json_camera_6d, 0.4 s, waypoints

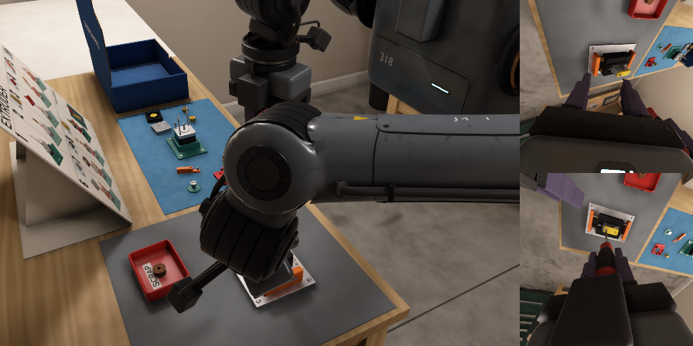R 11 -38 624, -1 80 60, -80 -37 48, 30. L -1 112 587, 4 30 95, -43 -86 29, 52. Base. Camera 595, 0 -80 -60
{"right": {"position": [0.011, -0.038, 0.624], "rotation": [-0.603, 0.476, -0.640, -0.798, -0.368, 0.477], "gripper": 0.030}, "left": {"position": [-0.001, 0.112, 0.587], "rotation": [-0.904, 0.417, -0.094, -0.426, -0.859, 0.285], "gripper": 0.052}, "base": [0.000, 0.000, 0.000]}

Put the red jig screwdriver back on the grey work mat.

{"right": {"position": [0.030, -0.027, 0.596], "rotation": [-0.250, 0.566, -0.786, -0.960, -0.248, 0.128], "gripper": 0.000}, "left": {"position": [0.008, 0.078, 0.544], "rotation": [-0.556, 0.812, -0.175, -0.826, -0.518, 0.224], "gripper": 0.052}, "base": [0.000, 0.000, 0.000]}
